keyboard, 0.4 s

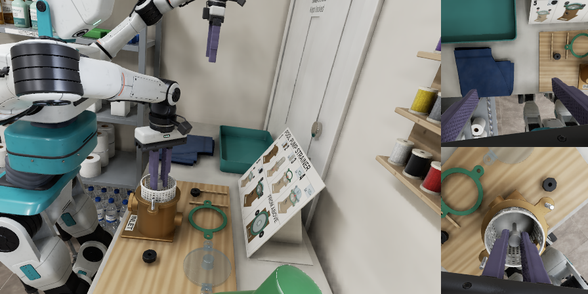R -113 437 691, 0 100 0, -77 0 -64, 20. L -19 129 1107, 0 100 0, 12 0 -99, 128. Base. Camera 602, 6 40 91, 99 -14 0

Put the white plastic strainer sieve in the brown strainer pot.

R> f38 x10
